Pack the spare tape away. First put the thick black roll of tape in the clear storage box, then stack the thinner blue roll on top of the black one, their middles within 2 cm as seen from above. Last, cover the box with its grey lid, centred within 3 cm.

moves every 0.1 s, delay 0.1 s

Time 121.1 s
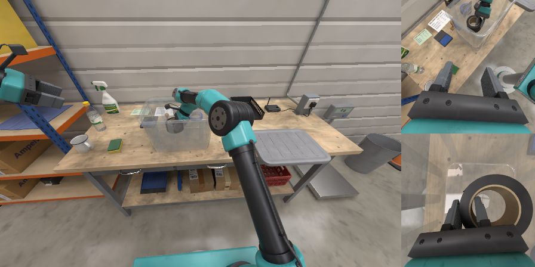C540 R459632411444581480468502595027 L382553356553566554558518421060

R500528500
R500519500
R501512500
R500510500
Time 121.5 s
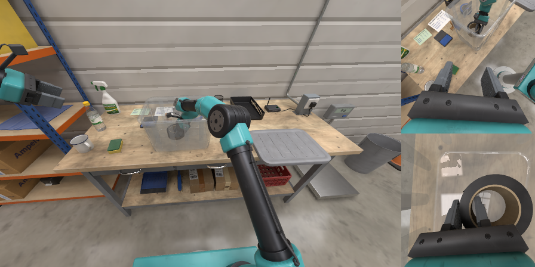C540 R459644410445581480468502595027 L382554356553566554558518421060

R500506500
R500502500
hold
hold
R500501500499500499523
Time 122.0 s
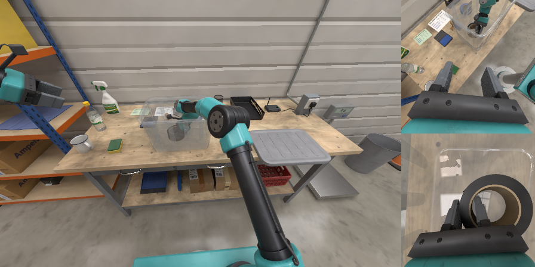C540 R459646410444581480468501595027 L382553356553566554558518421060

hold
hold
hold
hold
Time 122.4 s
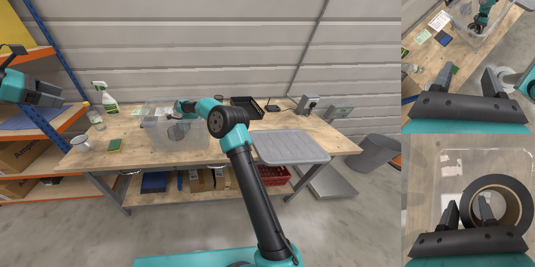C540 R459646410445581480468502595046 L382553356553566554558518421060

hold
R500493500
R500482500
R500470500
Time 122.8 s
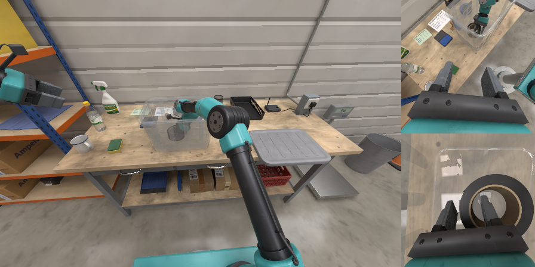C540 R459645410445581480468502595050 L382554356553566554558518421060

R500459500
R500450501
R499448501
R500448500 L506501503500501500500
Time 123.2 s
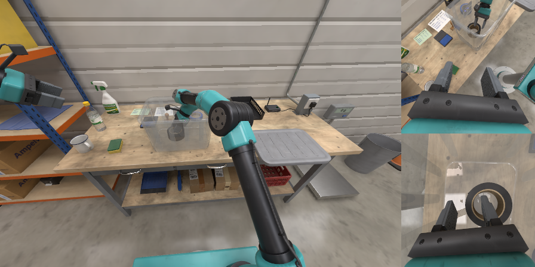C540 R459628411445581480468502595050 L382553356553566554558518421060

R500449500 L516501507500504500500
R500449500 L527503512499507500500
R500448500 L538505516499510499500
R505450503500501501503 L545506517499512499500
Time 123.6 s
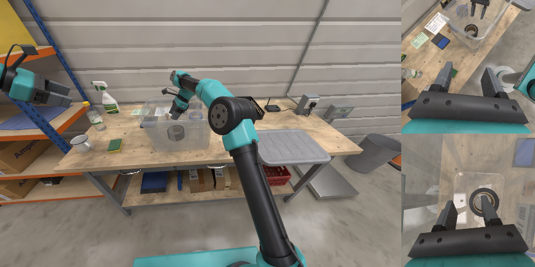C540 R459605411445581480468502595050 L388554359556566550554517417060

R511452505500503501500 L548508518499512499500
R522458509500506502506 L548511518498512499500
R533468513501509504500 L547514518498511500500
R543480517501512505505 L547516517497511500500
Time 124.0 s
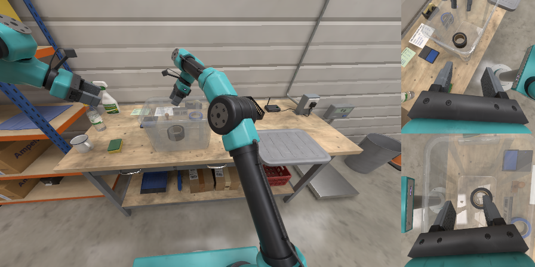C540 R464584413443580483473501596057 L409558366564567538538515409060

R547490517501513505500 L545518516497511500500
R548497518501513504506 L543522517496510500500
R548497518501513504500 L541524515495509500500
R548499519501513505505 L538528514495509500500
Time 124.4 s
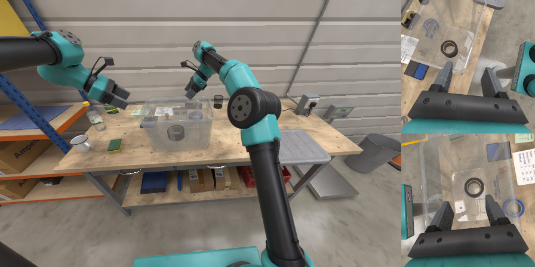C540 R485578420435576496491498600068 L429566373569569524523510403060

R547499518501513505500 L535530513495508500500
R541499515501511504500 L529528511495507500500
R531499512501508502500 L520522507496505500500
R519499507500505501500 L511513504497502500500
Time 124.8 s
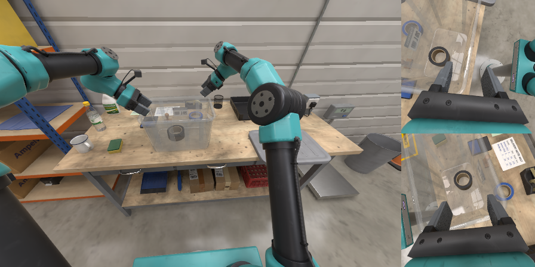C540 R505577427430571509510497599073 L445579379571570509510502401060

R508500503 L504505502
R502500501500501500503 L501501500
R499500500
hold
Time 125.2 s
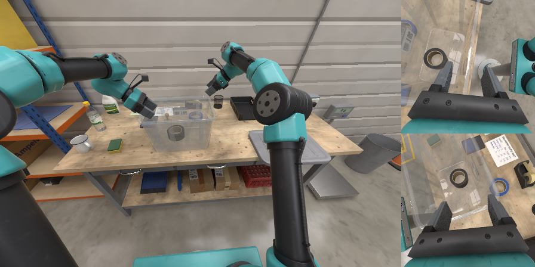C540 R510577429430571513515497599076 L448582380571570506508500400060

hold
hold
L500510500500501501500
R500500500 L500520499
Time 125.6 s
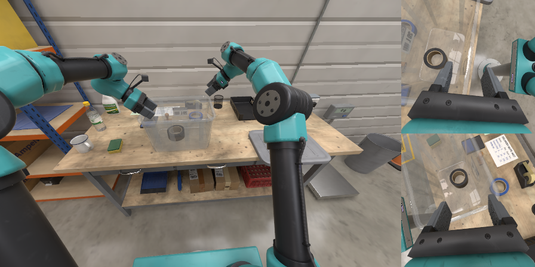C540 R510577429430571513515497599076 L448584379570571506508500400060

L499527499
L499527499
L499523499
L500516499
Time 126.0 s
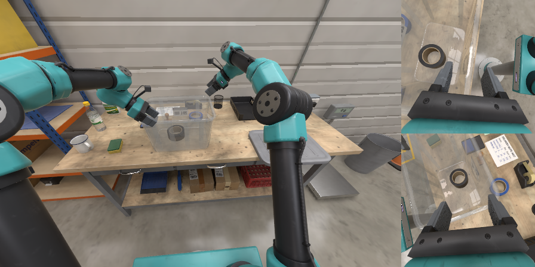C540 R510577429430571513515497599076 L447594379570571505508500400060

L500508500
hold
L500500500
L500500500500500500460
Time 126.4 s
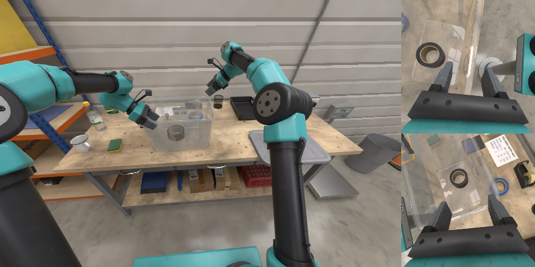C540 R510577429430571513515497599076 L447597379570571505508500400060

L500500500500500500460
L500500500500500500460
L500500500500500500460
L500500500500500500463
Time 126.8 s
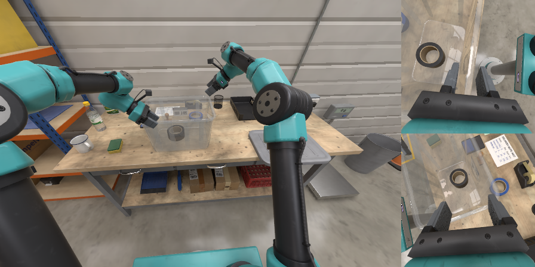C540 R510577429430571513515497599076 L447597379570571505508500400033

hold
hold
hold
hold
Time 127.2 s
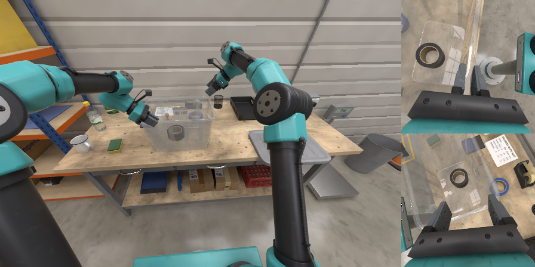C540 R510577429430571513515497599076 L447597379570571505507501400014

hold
L492500499
L484500498
L475500496
R500500500 L469500495498497500500
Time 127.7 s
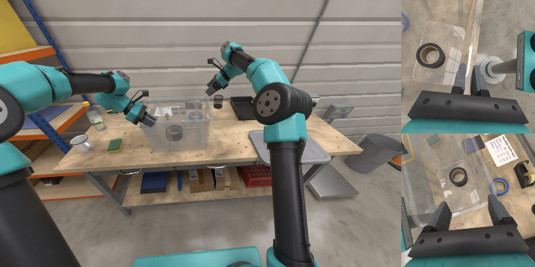C540 R510577429430571513515497599076 L443597378571571505505501400014

L465500495
R501500501501500501500 L464500494
R504498508502503502500 L464500494
R508497517503507503500 L466500494497497500500
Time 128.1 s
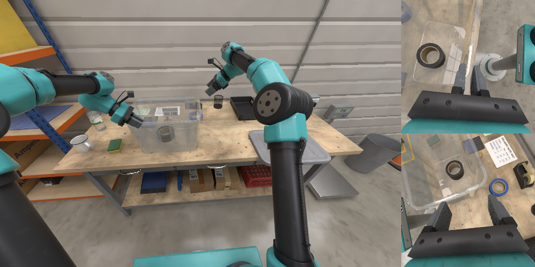C540 R510577430430570514516496599076 L428597376571571506506502400014

R507500529505511504500 L468500495
R503506538507513506500 L471500495497496500500
R492518541506512506500 L477501497
R482528538504511505500 L484500498
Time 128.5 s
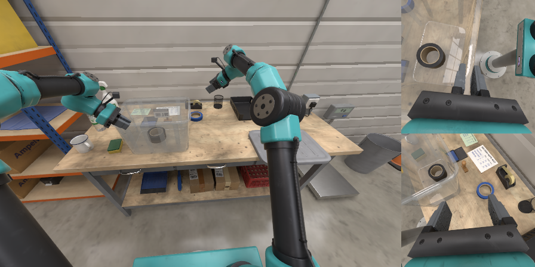C540 R512578443429563531532490594076 L415597374571570507508502400014

R475535533502510505500 L491500499
R473537527501508505500
R472541523500507504500
R473544519499506503500
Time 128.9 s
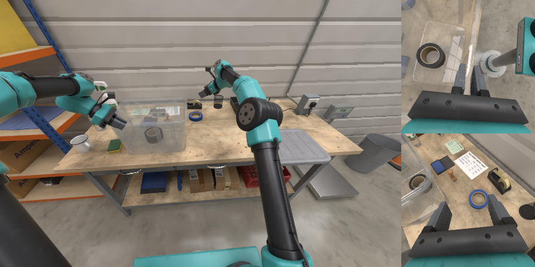C540 R502593457429557542545491589076 L412597374571570507508502400014

R475546516498506502500
R478547513498506502500
R483548509497506502500
R488546506497506502500
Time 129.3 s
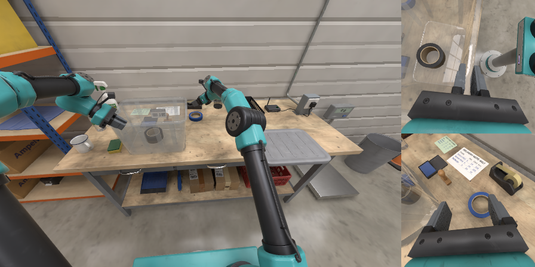C540 R491614464431556546553496585076 L412597374571570507508502400014

R493538504497505501500
R497526502497503500500
R500514500499502500500
hold
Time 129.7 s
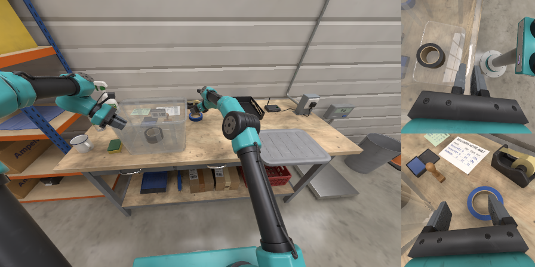C540 R489629465433557548559500581076 L412597374571570507508502400014

hold
R499500500
hold
hold
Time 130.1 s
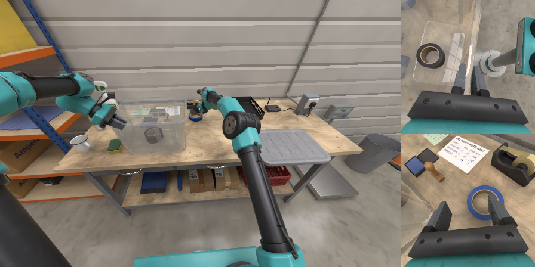C540 R489629465434557548559500581076 L412597374571570507508502400014

R494509505
R487518509499500500500
R483526511
R483528512
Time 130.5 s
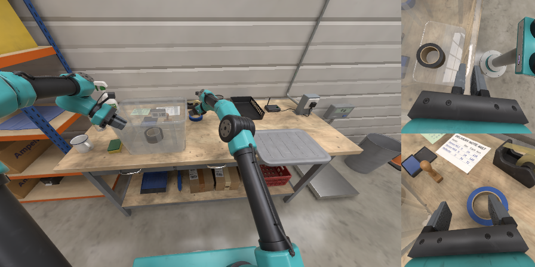C540 R485634468433557548559500581076 L412597374571571507508502400014

R487530510
R492528506
R497523503
R499518501
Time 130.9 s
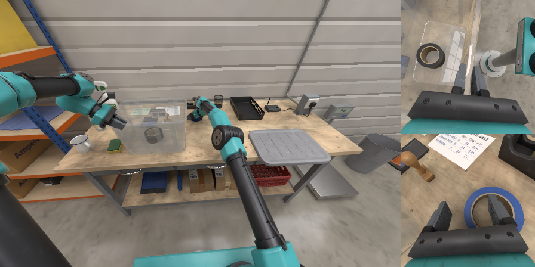C540 R480646471434557548559501581076 L412597374571571507508502400014

R500510500
hold
hold
R500500500500500500460
R500500500500500500460
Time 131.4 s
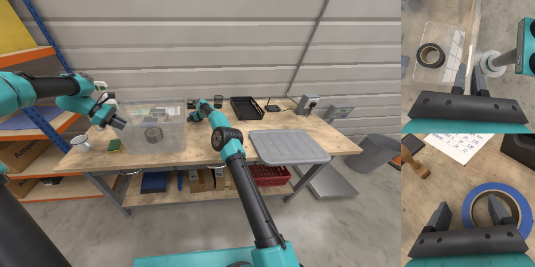C540 R480650472433557548559500581076 L412597374571571507508502400014

R500500500500500500460
R500500500500500500460
R500500500500500500460
R500500500500500500460
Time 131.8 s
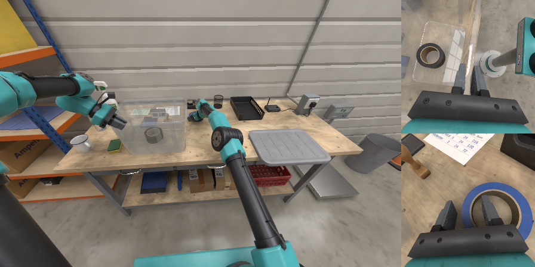C540 R480650472433557548559500581048 L412597374571571507508502400014

R500500500500500500461
hold
hold
hold
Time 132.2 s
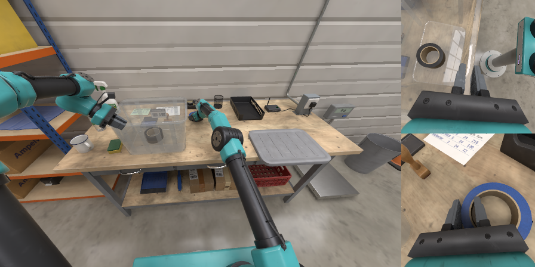C540 R480650472434557548559500581025 L412597374571571507508502400014

hold
hold
R500489500
R500477499
R501463495500499500500
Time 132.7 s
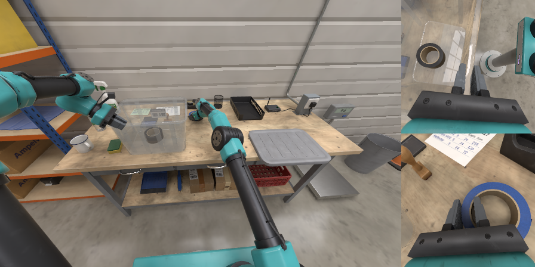C540 R480647471433557548559501581024 L412597374571571506508501400014

R503456491500497499500
R504452486500496500500
R504452483500496500500
R505452482500495500500
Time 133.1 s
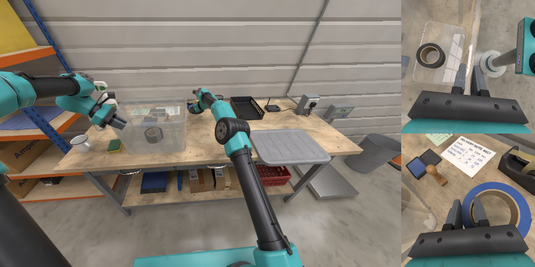C540 R481628467432557545555500583024 L412597374571571506508501400014

R505452483500495500500
R505452483500495500500
R504453482500495500500
R504452482500495500500
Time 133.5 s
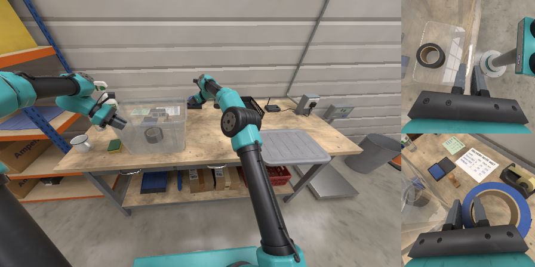C540 R483607459429557540549500587024 L412597374571571506508501400014

R504453480500494500500
R502455475500492500500
R500461470500490500500 L501500500
R495470463500486500500 L509500501
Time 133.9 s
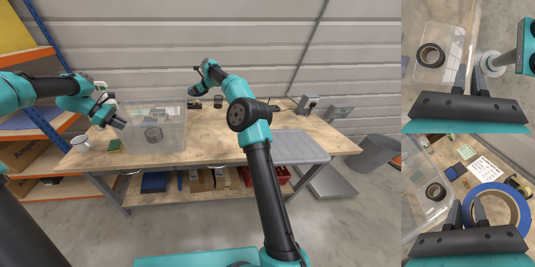C540 R485587448425557533540500592024 L412597374571571506508501400014

R492479458500483500500 L518500503
R490490456500482500500 L527500504
R490498458500483500500 L533500505498502500500
R489502461499483500500 L537500505498504499500
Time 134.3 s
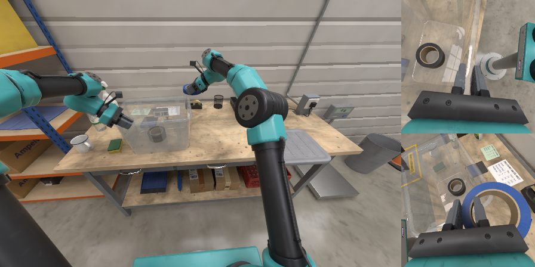C540 R481579430419557514517500599024 L420597375570571509512501401014

R489504463499484500500 L539500505
R492504471500487500500 L539500505
R495503480500491500500 L539500505
R497503490500495500500 L539500506498504499500
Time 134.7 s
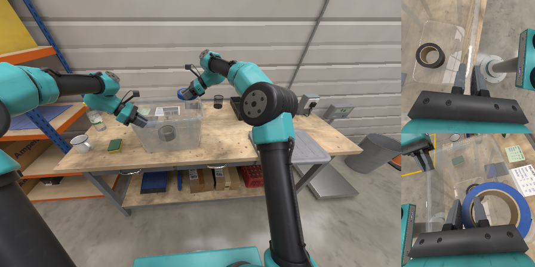C540 R477580416418557496495500600024 L437597378569571509511501401014

R499501497 L538500506
L538500506
L538500505498503498500
L536500505
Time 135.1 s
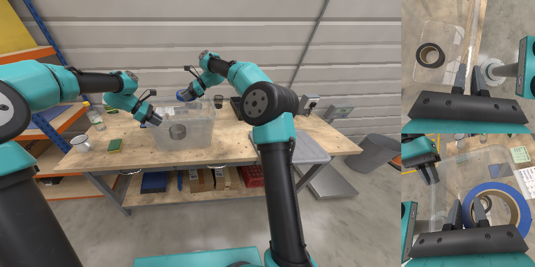C540 R476581414418557494493500600024 L454597381569572508510501400014

L532501504
L526501503498503498500
L519501502
L511501501
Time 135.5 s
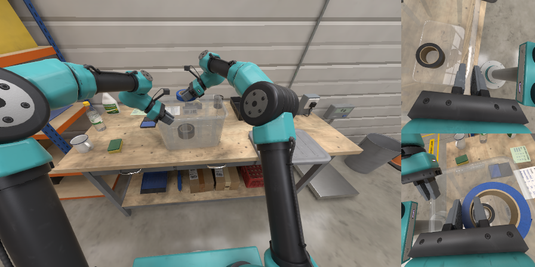C540 R476581414418557494493500600024 L467597382570572507508501400014

L504501500498502498531
hold
L500500500498502499500
hold
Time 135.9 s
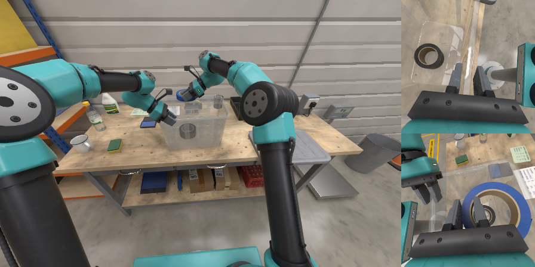C540 R476581414418557494493500600024 L468597382570571505507500400031

hold
hold
L500498500
L500489500
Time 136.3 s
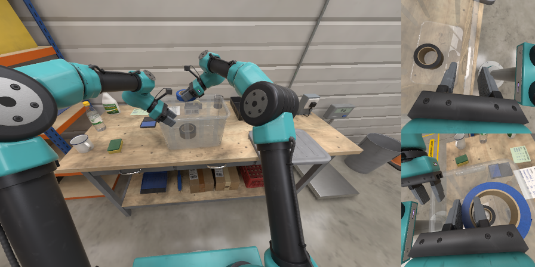C540 R476581414418557494493500600024 L468597382570571504506499400045

L499478500
L495467499
L488461497
L473468492
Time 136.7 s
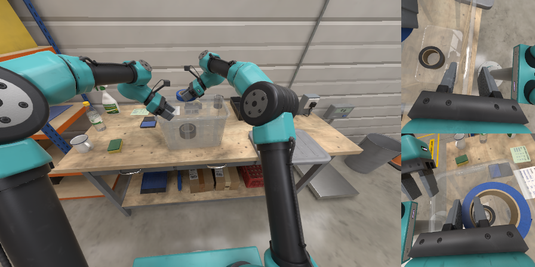C540 R476581414418557494493500600024 L466586382570571504506499400045

L460481488
L455490486
L452494485
L452496485
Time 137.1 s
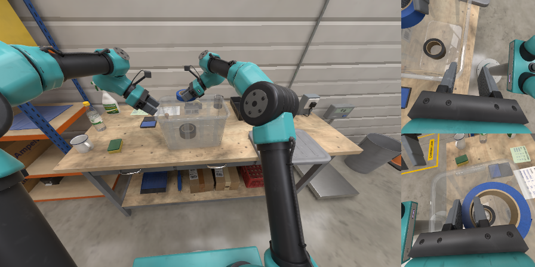C540 R476581414418557494493500600024 L449578377571571504506499400045

L452496485
L452497485
L453497485
L454496486
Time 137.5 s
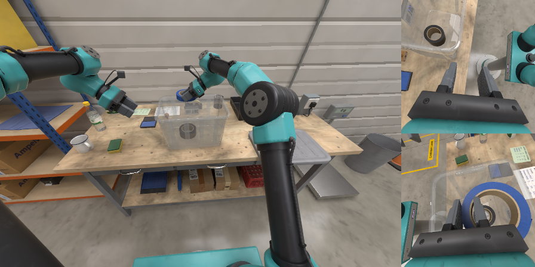C540 R476581414418557494493500600024 L427576371571571504506499400045

L454495486
L461497488
L471498491
L484499495
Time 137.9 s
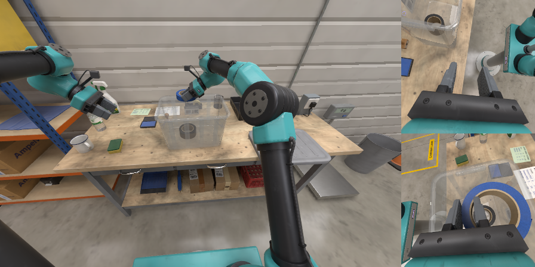C540 R476581414418557494493500600024 L409574365571570504506499400045

hold
hold
hold
R497512501
R494525502
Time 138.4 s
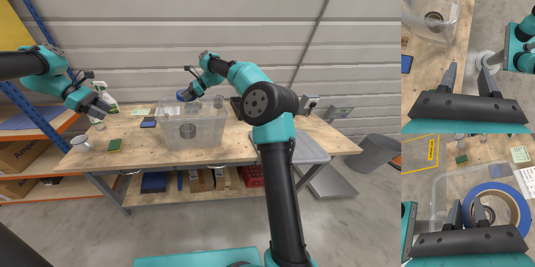C540 R476581414418557494493500600024 L406574365571571504506499400045

R495539502
R497547501
R499553500
R499555499
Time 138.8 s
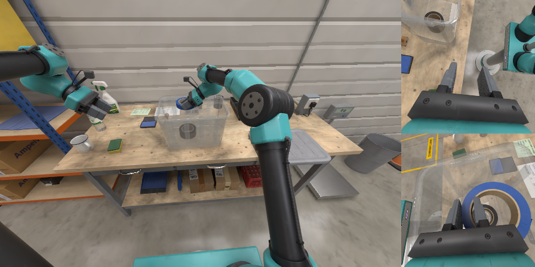C540 R474600415418557494493500600024 L406574365571571504506499400045

R501554500
R501553500
R501547500
R500539500
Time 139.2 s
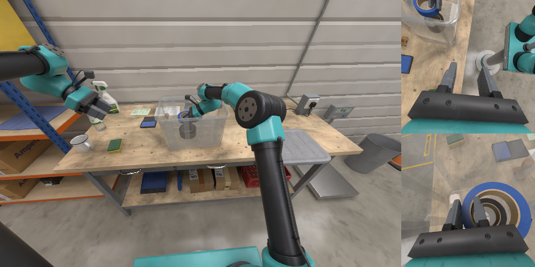C540 R474621415418557494493500600024 L406574365571571504506499400045

R500528500
R500519500
R500512500
R500511500
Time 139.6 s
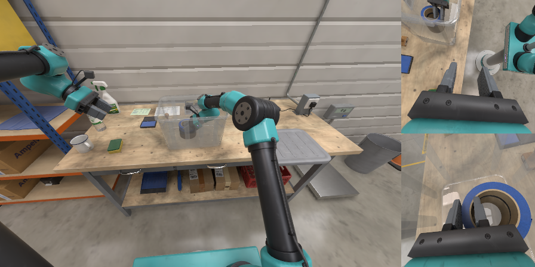C540 R474634415418557494493500600024 L406574365571571504506499400045

R500506499
hold
R500501500
hold
R500500500500500500500
hold
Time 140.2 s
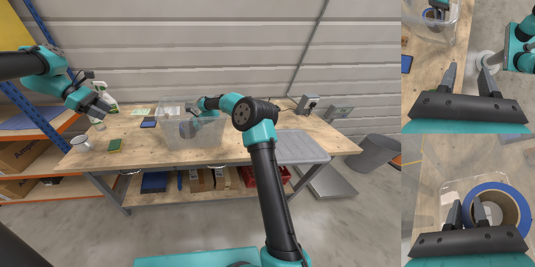C540 R474637415419558494493500600024 L406574365571571504506499400045

hold
hold
R500500500500500500524
hold
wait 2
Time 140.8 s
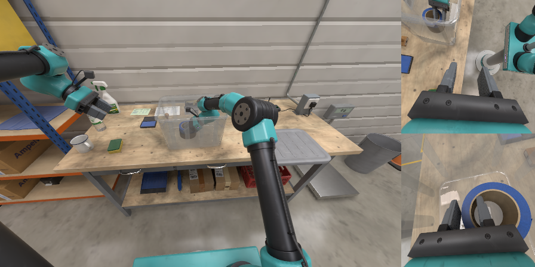C540 R474637415419558494493500600039 L406574365571571504506499400045

R500499500
R500491500
R500479500
R500465500
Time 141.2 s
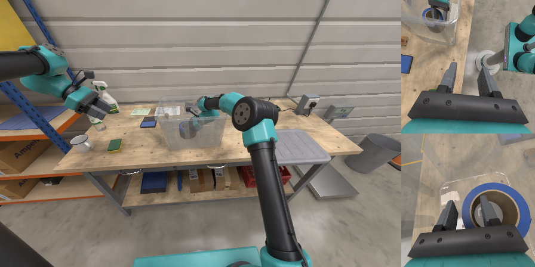C540 R474636415419558494493500600048 L406574365571571504506499400045

R500455501
R500448501500500501500
R500447500
R500447500500500500500
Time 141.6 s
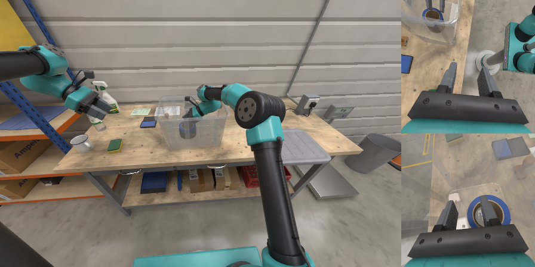C540 R474617415418557494493500600048 L406574365571571504506499400045

R499446500
R502448501501501499500
R507450500502502499500
R518463499506504497500
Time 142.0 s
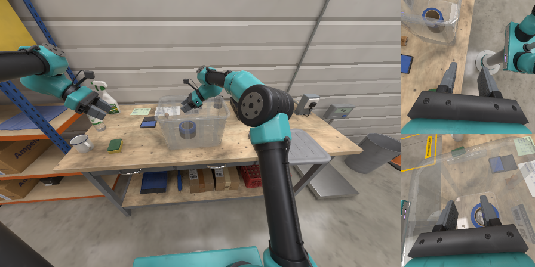C540 R475593415419558495494499600048 L406574365571571504506499400045

R531479499511507494500
R538487497513509492500
R541490496513509492500
R544492494514508492500
